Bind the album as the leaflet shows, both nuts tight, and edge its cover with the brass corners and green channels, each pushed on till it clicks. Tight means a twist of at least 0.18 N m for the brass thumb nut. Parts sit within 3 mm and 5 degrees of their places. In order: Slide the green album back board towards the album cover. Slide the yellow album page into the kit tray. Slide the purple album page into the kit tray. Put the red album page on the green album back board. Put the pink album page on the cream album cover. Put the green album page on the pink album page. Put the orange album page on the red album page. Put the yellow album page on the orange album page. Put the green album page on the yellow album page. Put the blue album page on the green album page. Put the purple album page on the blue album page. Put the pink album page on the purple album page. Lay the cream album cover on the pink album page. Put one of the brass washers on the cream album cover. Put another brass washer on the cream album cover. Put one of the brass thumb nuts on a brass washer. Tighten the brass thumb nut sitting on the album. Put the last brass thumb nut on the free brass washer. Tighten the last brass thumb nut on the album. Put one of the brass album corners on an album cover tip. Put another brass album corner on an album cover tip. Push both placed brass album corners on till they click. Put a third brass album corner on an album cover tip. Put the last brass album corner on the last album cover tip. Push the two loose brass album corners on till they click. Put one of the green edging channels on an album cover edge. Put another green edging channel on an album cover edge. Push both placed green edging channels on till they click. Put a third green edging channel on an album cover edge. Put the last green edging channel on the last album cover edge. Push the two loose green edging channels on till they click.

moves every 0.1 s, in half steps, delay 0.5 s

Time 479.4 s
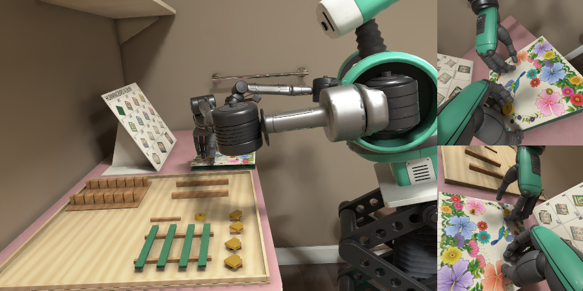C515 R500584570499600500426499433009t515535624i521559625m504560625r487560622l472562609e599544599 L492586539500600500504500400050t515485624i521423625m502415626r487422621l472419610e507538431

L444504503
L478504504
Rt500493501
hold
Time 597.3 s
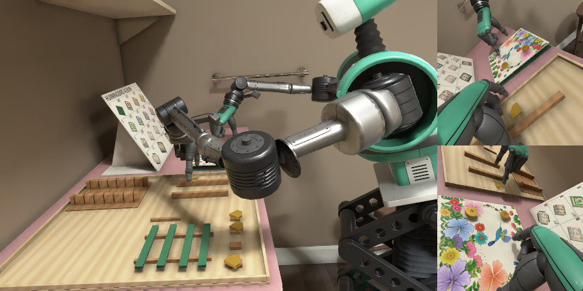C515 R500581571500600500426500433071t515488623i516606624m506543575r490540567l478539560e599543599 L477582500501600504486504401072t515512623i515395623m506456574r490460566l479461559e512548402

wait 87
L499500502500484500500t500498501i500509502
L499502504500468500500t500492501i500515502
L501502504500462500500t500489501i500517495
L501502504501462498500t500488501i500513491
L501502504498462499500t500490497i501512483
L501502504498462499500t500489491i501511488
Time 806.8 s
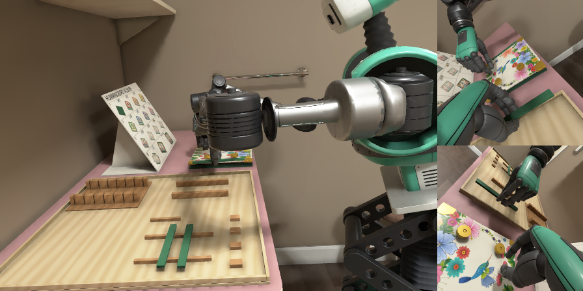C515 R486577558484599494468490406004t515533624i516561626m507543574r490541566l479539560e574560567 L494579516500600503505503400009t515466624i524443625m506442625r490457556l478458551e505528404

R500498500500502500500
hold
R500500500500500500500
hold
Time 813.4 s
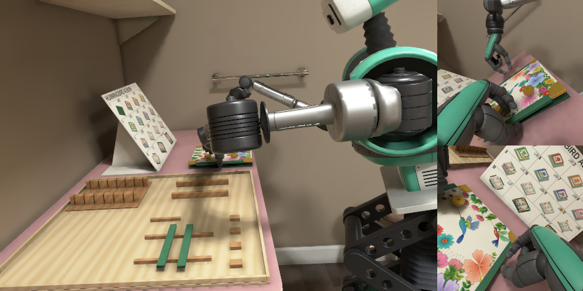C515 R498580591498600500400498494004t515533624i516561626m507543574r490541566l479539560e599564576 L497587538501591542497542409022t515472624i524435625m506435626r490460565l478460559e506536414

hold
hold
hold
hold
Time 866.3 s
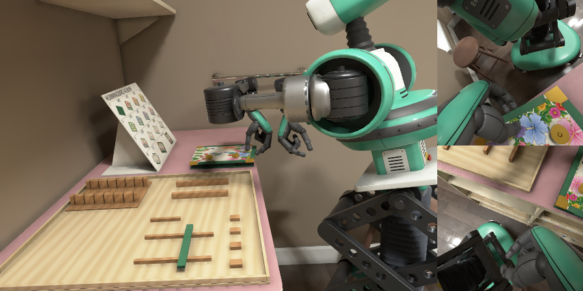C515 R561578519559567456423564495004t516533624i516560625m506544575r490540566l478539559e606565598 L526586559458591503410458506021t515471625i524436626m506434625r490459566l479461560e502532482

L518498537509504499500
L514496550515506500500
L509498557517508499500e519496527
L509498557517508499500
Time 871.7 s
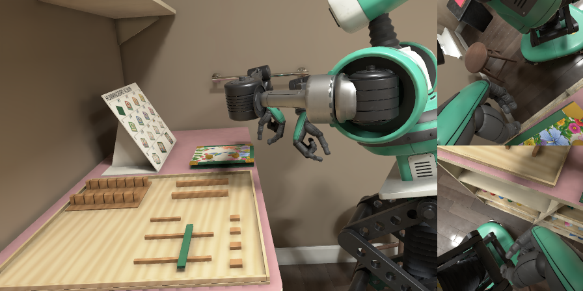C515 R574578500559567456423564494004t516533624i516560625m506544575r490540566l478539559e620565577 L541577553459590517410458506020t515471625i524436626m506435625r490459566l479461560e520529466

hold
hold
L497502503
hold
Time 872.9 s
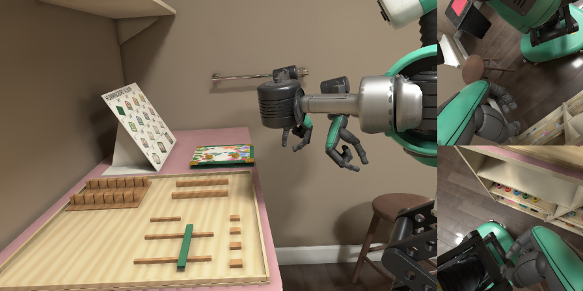C515 R587578479559567456423564494004t516533624i516560625m506544575r490540566l478539559e632565559 L554577532459590517410458505020t515471625i524436626m506435625r490459566l479461560e532529449

L473488460514468483500
L473488460512468483500
L472488464510468482500
L470490463510468482500
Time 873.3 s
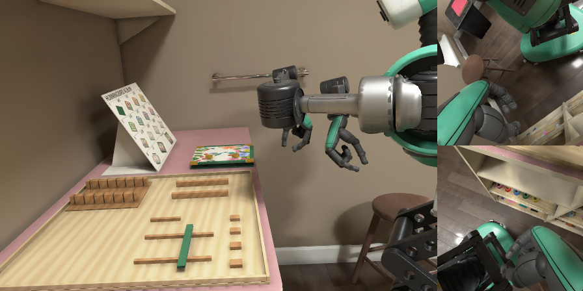C515 R587578480559567456423564494004t516533624i516560625m506544575r490540566l478539559e631565559 L553577532460590516409459502020t515471625i524436626m506435625r490459566l479461560e531530447

L468490463509468484500
L464492461509466486500e484506430
L464492461507466485500
L464494461507466485500
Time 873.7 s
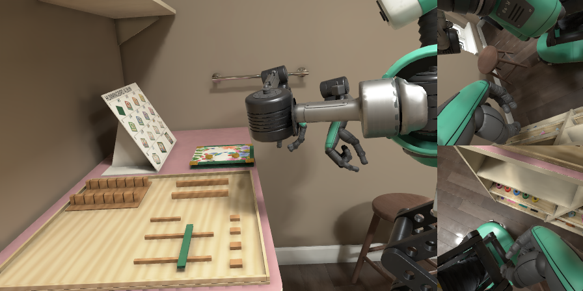C515 R587578479559567456423564494004t516533624i516560625m506544575r490540566l478539559e631565559 L548575524467593516407471480022t515472625i524435626m506434625r490459566l479461560e525533436

L462496461507466485500
L460496460504464487500
L458498460504464487500
L458498460504466487500
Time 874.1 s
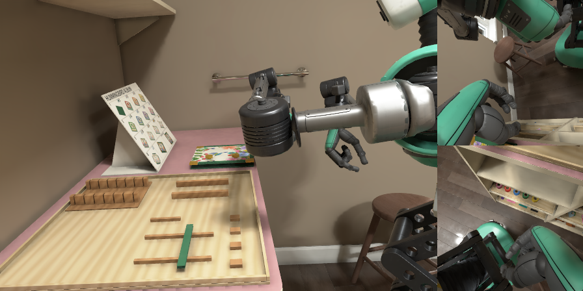C515 R587578480559567456423564494004t516533624i516560625m506544575r490540566l478539559e632565559 L541573517474595515412483455022t515472625i524435626m506434625r490459566l479461560e521535421

L459500458504466487500
L459500456504464489500e509494438
L460502454502464488500
L460502454502464488500
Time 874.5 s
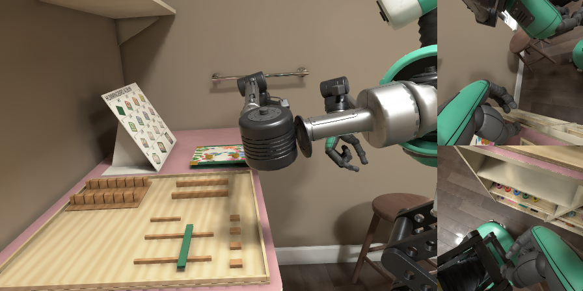C515 R587578480559567456423564494004t516533624i516560625m506544575r490540566l478539559e631565559 L531572507481597513428496431022t515472625i524435626m506434625r490459566l479461560e520538403

L460502454502464488500
L458502453502464488500
L461504452501464490500
L461504450499464489500
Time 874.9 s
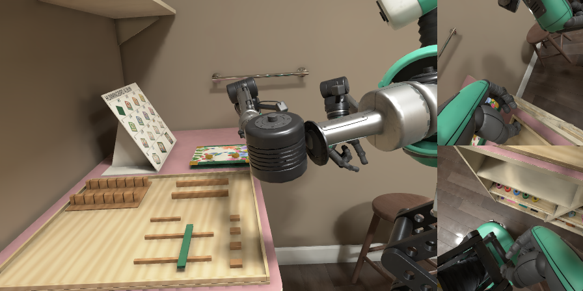C515 R587578479560567456423564494004t516533624i516560625m506544575r490540566l478539559e631565559 L522573498487599512449504414022t515472625i524435626m506434625r490459566l479461560e522537390

L462502448499464489500
L460502448499464491500
L460504446499464491500
L462504446500464492500
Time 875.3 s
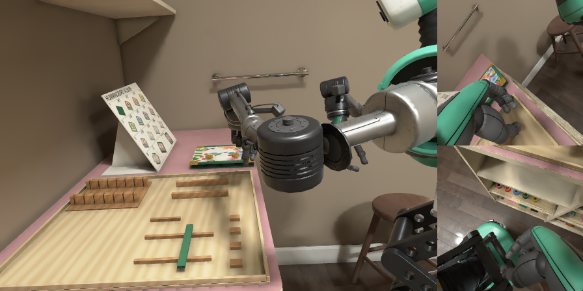C515 R587578479559567456423564494004t516533624i516560625m506544575r490540566l478539559e631565559 L515573489493599511471508405022t515472625i524435626m506434625r490459566l479461560e525537381

L465504445500464492500
L466502443498462493500
L466502441498462493500
L466502441498464493500
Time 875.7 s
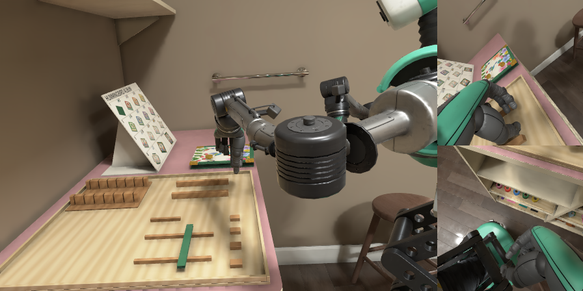C515 R587578480559567456423564494004t516533624i516560625m506544575r490540566l478539559e631565559 L505574476498600508501508400022t515472625i524435626m506434625r490459566l479461560e531535368

L467504439498464493500
L467504439497462495500
L469504438497462495500
L472504437497464495500
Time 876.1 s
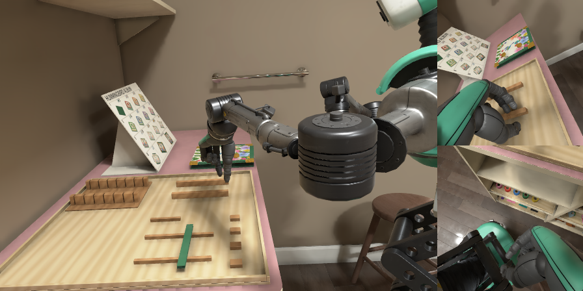C515 R587578479560567456423564494004t516533624i516560625m506544575r490540566l478539559e631565559 L497575464501600508529507405022t515472625i524435626m506434625r490459566l479461560e537532359

L472506435497464497500
L474506435496462499500
L475504433496462499500
L475504433496462499500
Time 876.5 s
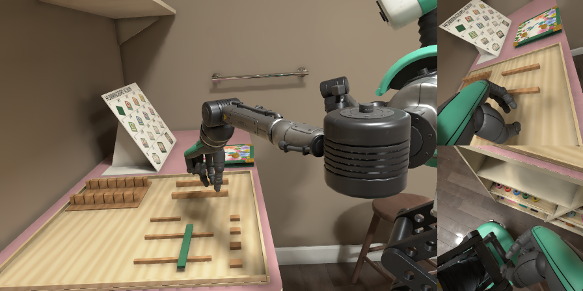C515 R587578479560567456423564494004t516533624i516560625m506544575r490540566l478539559e631565559 L490576451504600507555504416022t515472625i524435626m506434625r490459566l479461560e543529353

L477506434496462499500
L479508433498462499500
L480508431497462501500e529494482
L482508431495464503500
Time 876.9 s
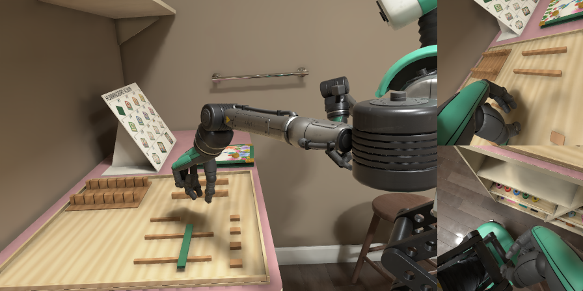C515 R587578479560567456423564494004t516533624i516560625m506544575r490540566l478539559e631565559 L484577437504600506576501435022t515472625i524435626m506434625r490459566l479461560e550525347

L482506431494464505500
L484508430494462505500
L484508432494462505500
L484508436494466505500
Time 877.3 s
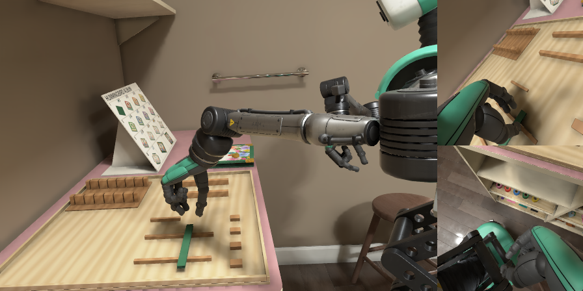C515 R587578480560567456423564494004t516533624i516560625m506544575r490540566l478539559e631565559 L480579424503600506589500455022t515472625i524435626m506434625r490459566l479461560e554523344

L490504459497478503500
hold
hold
hold
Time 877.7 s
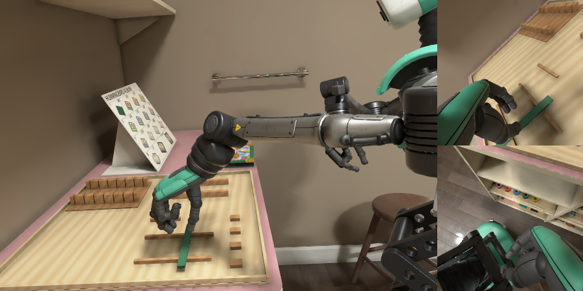C515 R587578479560567456423564494004t516533624i516560625m506544575r490540566l478539559e631565559 L476580409499600502598502482022t515472625i524435626m506434625r490459566l479461560e560521342

L512510521500498500500
L522518538
L520524538500498500500
L514526523
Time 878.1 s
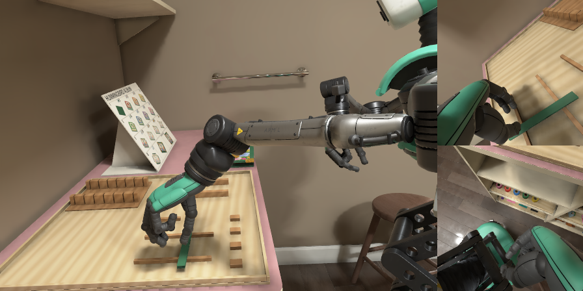C515 R587578479560567456423564494004t516533624i516560625m506544575r490540566l478539559e631565559 L474581402496600500600504495022t515472625i524435626m506434625r490459566l479461560e562520341

L507524511
L501518503
L500514500
L500510500
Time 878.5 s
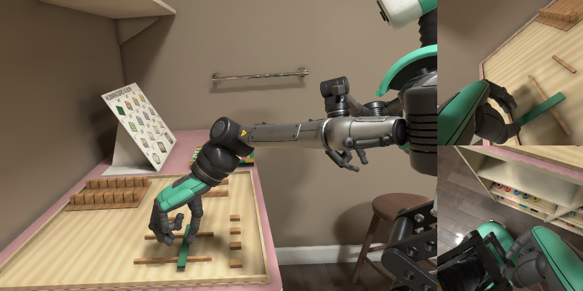C515 R587578480560567456423564494004t516533624i516560625m506544575r490540566l478539559e631565559 L477585407496600500600504496022t515472625i524435626m506434625r490459566l479461560e559521342

hold
hold
L500500500t500501499
L500496500
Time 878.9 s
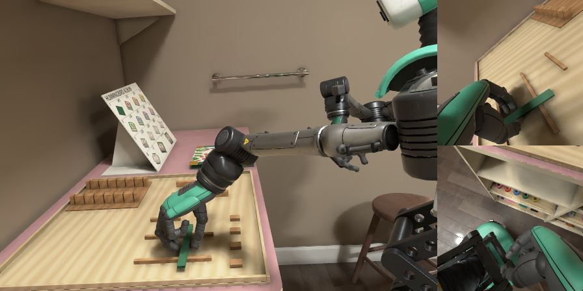C515 R587578479560567456423564494004t516533624i516560625m506544575r490540566l478539559e631565559 L478589409496600500600504496022t515472625i524435626m506434625r490459566l479461560e558522342

hold
hold
L500498500
hold
hold
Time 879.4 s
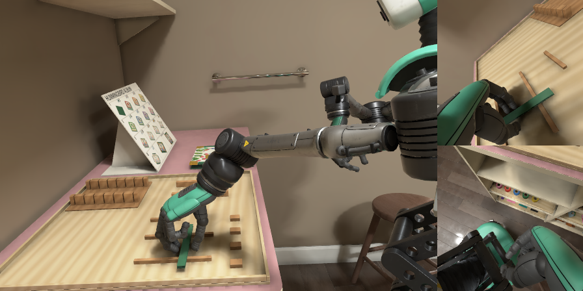C515 R587578479560567456423564494004t516533624i516560625m506544575r490540566l478539559e631565559 L478589409497600500600503496023t515472624i524435626m506434625r490459566l479461560e558522342

hold
L500500500
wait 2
Lt500496501i500506500m500505500
hold
Lt500496500i500506500m500505500
Lt500494500i500506500m500505500
Lt500494500i500506500m500505500
Lt501500500i500501500m500505500
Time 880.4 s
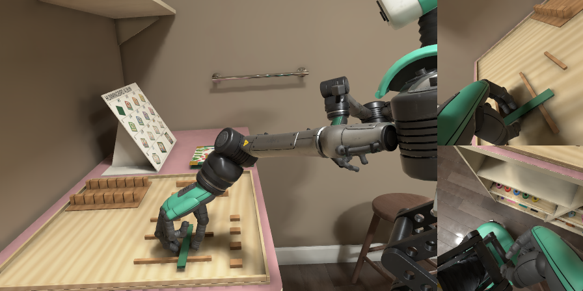C515 R587578479560567456423564494004t516533624i516560625m506544575r490540566l478539559e631565559 L477589409496600500600504496023t515473624i524435626m506434625r490459566l479461560e558522342

Lt501494498i499504498m500502499
L501500498t502485495i498508497m500505497r500500498l500500498
Lt502476491i498511496m499508495r500500497
Lt502476491i497511496m499509495l501500497
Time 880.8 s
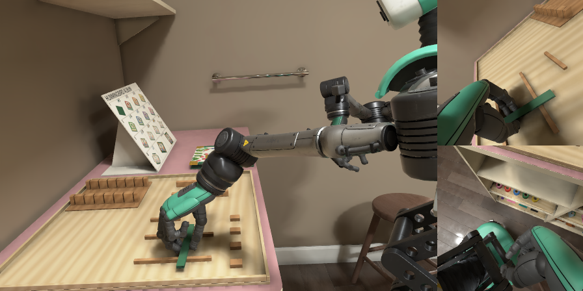C515 R587578479560567456423564494004t516533624i516560625m506544575r490540566l478539559e631565559 L477589409496600500600504496012t515468625i524442626m506441626r490459566l479461560e558522342

Lt503476491i497513495m499511495r500500497
Lr500500497l501499497
hold
Lr500500497l500500498
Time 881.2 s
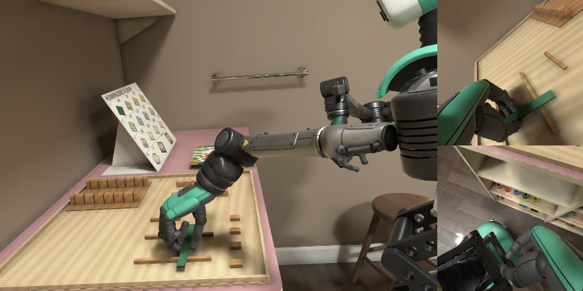C515 R587578479560567456423564494004t516533624i516560625m506544575r490540566l478539559e631565559 L477589409496600500600504496010t515467625i524443626m506442625r490459565l479461559e558522342

Lm500510495l500500498
Lt501488497i499506498m500505498r500500499l500500499
Lt500499500i500499500m499500500r500500501l500500501
Lt500501500m499499500
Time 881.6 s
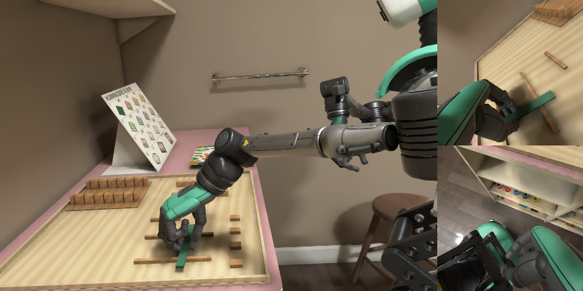C515 R587578479560567456423564494004t516533624i516560625m506544575r490540566l478539559e631565559 L477589409496600500600504496008t514467624i524443626m506443625r491460560l479460555e558522342

Lt500501500i500498500m500498500
Lt500502500i500498500m500498500
Lt500502500i500497500m500497500
Lt501505500i500493500m500494500r500500502l500500502
Lt501503500r499499503l500500503
Lm501497500r499500504
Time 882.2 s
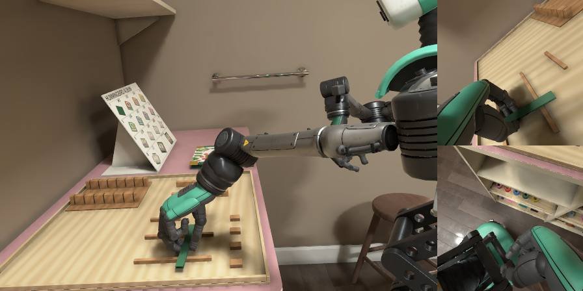C515 R587578479560567456423564494004t516533624i516560625m506544575r490540566l478539559e631565559 L477589409496600500600504496012t514469625i524442626m505441626r491460560l479460555e558522342

Lr500500502
Lr500500502l500500502
Lt500499500r500500502
hold
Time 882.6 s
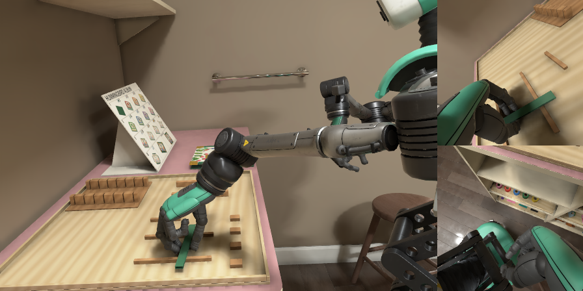C515 R587578479560567456423564494004t516533624i516560625m506544575r490540566l478539559e631565559 L477589409496600500600504496022t515473625i524436626m505435625r491460562l479460556e558522342

hold
L498480499
L494464494
L477462472
L464470455
L473484466
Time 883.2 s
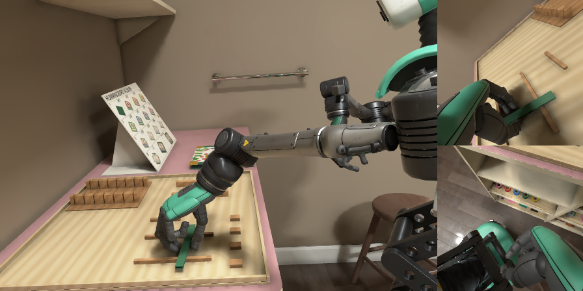C515 R587578479560567456423564494004t516533624i516560625m506544575r490540566l478539559e631565559 L477589409496600500600504496023t515472625i524434626m506434626r490460566l478460559e558522342

L490494486
hold
hold
L519510521500506500500
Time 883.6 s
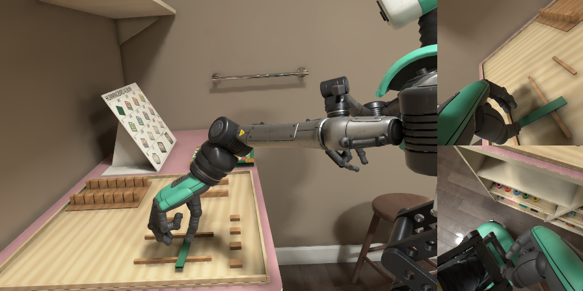C515 R587578480559567456423564494004t516533624i516560625m506544575r490540566l478539559e631565559 L474583405496600500600504496022t515472625i524434626m506434626r490460566l478460559e559521342

L534520540500508500500
L530528537500508500500
L520528523
L510524509500502500500
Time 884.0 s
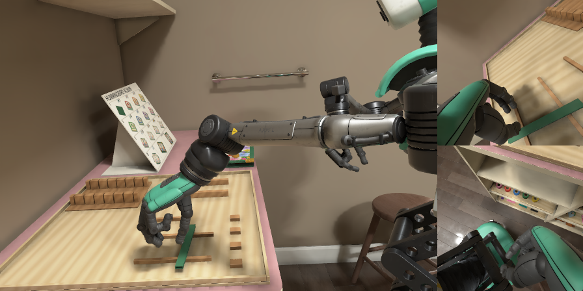C515 R587578480560567456423564494004t516533624i516560625m506544575r490540566l478539559e631565559 L472581402497600500600503496022t515472625i524434626m506434626r490460566l478460559e560520341

L504518501
L500510500
hold
hold
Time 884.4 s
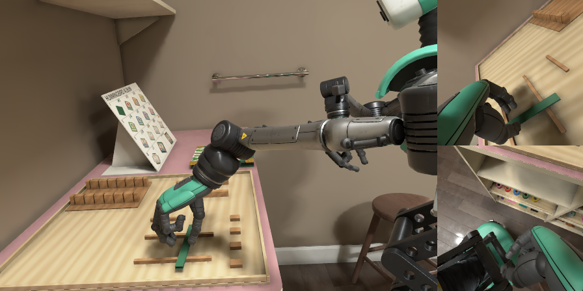C515 R587578480560567456423564494004t516533624i516560625m506544575r490540566l478539559e631565559 L477586409497600501600504491022t515472625i524434626m506434626r490460566l478460559e559521342

hold
Lt500494500i500507500m500505500
hold
Lt500494500i500507500m500506500
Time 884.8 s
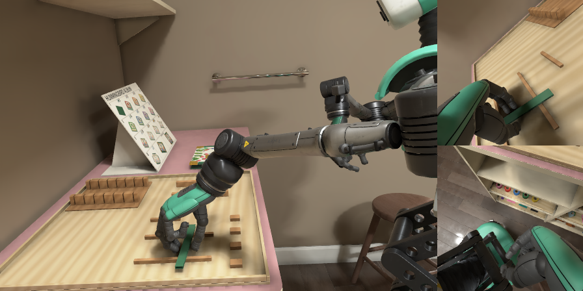C515 R587578479560567456423564494004t516533624i516560625m506544575r490540566l478539559e631565559 L478589409496600500599504491022t515472625i524434626m506434626r490460566l478460559e559521342

Lt500494500i500507500m500506500
Lt500499499i500503499m500503499
Lt501490497i499506498m500504498r500500499
Lt502481493i498509496m499507496r500500497l501500498
Lt503474490i497511495m499509495
Lm499510495r500500497l501500497
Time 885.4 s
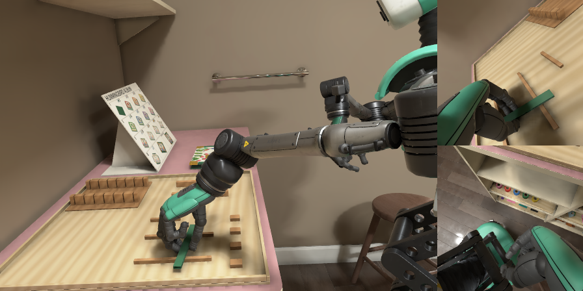C515 R587578479560567456423564494004t516533624i516560625m506544575r490540566l478539559e631565559 L478589409497600500600504491012t515467625i524440626m506439626r490460566l478460559e559521342

Li497512495r500500497
Ll501500498
Lr500500497l500500498
hold
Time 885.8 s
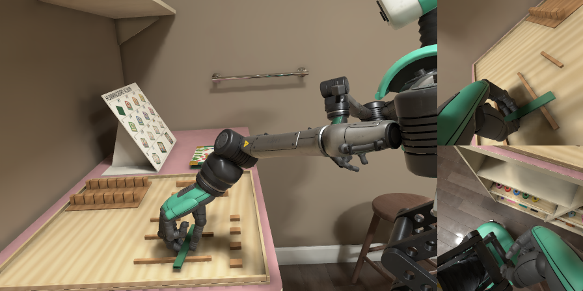C515 R587578479560567456423564494004t516533624i516560625m506544575r490540566l478539559e631565559 L478589409497600500600504491010t515466625i524442626m506441625r490460565l478460559e559521342

L502492501r500499497l500500498
L502482501
L500462500r500499498l500499498
L500442500e510502495
L503444499
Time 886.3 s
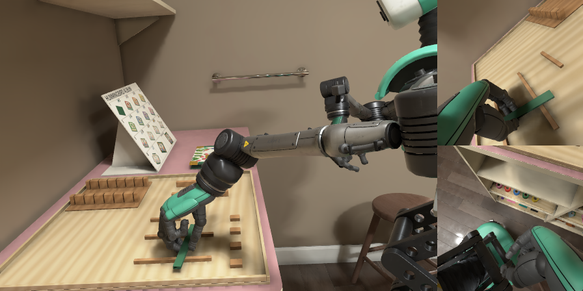C515 R587578479560567456423564494004t516533624i516560625m506544575r490540566l478539559e631565559 L478589409497600500600504491008t514465624i524442625m506441625r490460560l479460555e559521342

L503470499r499499499l500499499
hold
hold
Lr500499499l500499499
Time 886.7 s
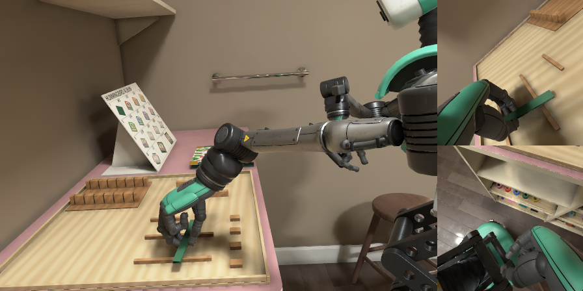C515 R587578479560567456423564494004t516533624i516560625m506544575r490540566l478539559e631565559 L478583409496600500600504491008t514465624i524442625m506441625r490459558l478460553e560521341

hold
B502499497
B508496486
B517492472
B526487460
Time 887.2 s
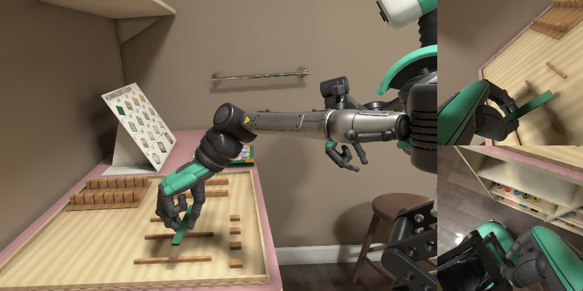C515 R587578479560567456423564494004t516533624i516560625m506544575r490540566l478539559e631565559 L478578409496600500600504491008t514465624i524442625m506441625r490458556l478458551e561521341

B531484452
L498500506 B533483448
B532483448
B529485453
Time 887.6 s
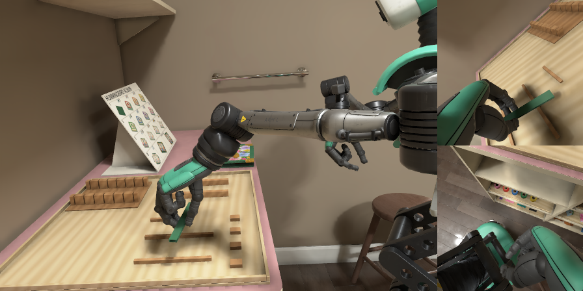C515 R587577484557568454423564497004t516533624i516560625m506544575r490540566l478539559e634565563 L475578418496600501599504487008t514465624i524442625m506441625r490457556l478458551e555521348

B523488463
B516492476
B507497489
hold
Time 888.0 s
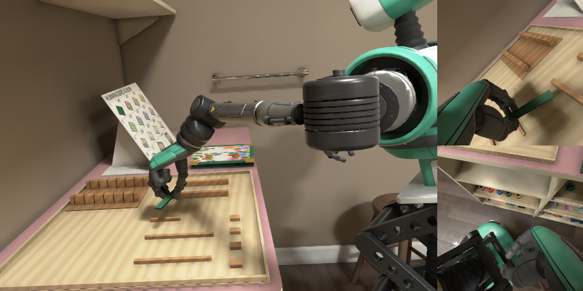C515 R586578506550567446424564508004t516533624i516560625m506544575r490540566l478539559e645565576 L465578457497600501596503472008t514465624i524442625m506441625r490457556l478458551e534521375

hold
hold
hold
R475494538506494508500 L498498539
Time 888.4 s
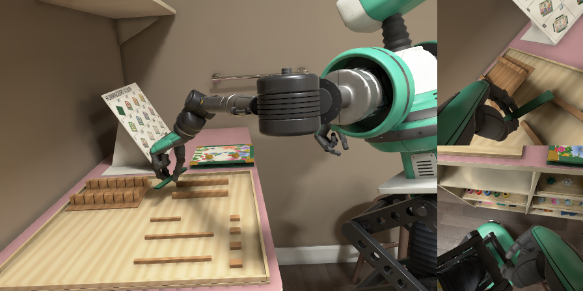C515 R587578517546567442424564514004t516533624i516560625m506544575r490540566l478539559e651565582 L463578478497600501594503465008t514465624i524442625m506441625r490457556l478458551e526521389

R448488572514488515500 L498494573
R436488589519488519500 L496494591
R438490590519488519500 L496494591
R441490588519486519500 L499494590499502502500
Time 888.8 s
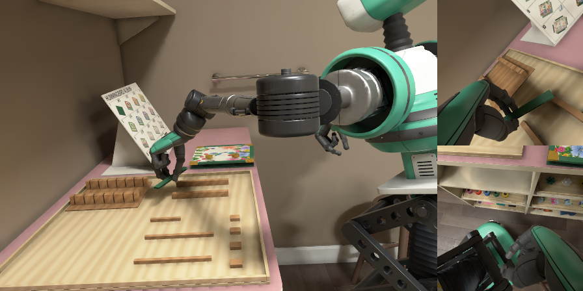C515 R587578517546567442424564514004t516533624i516560625m506544575r490540566l478539559e651565582 L463578478497600501594503465008t514465624i524442625m506441625r490457556l478458551e525521390

R441492586517486520500 L499494590
R439494586517486520500 L499494590
R439494588519486521500 L499496590
R439496588519488519500 L497498589e470516581
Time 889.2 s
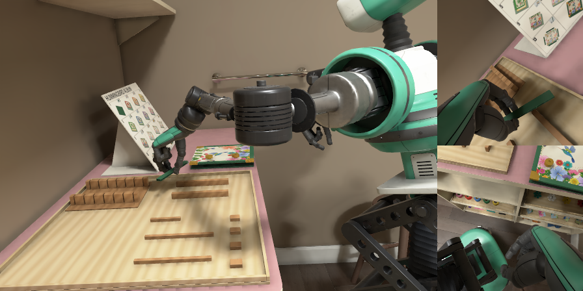C515 R577576532542577453417554515004t516533624i516560625m506544575r490540566l478539559e649561584 L463577492497600501594503465008t514465624i524442625m506441625r490457556l478458551e517525398

R439496588519488519500 L497498589500502500500
R441498586519486521500 L497498589
R441500586519486521500 L499502590
R441500588519486521500e483484501 L499506590
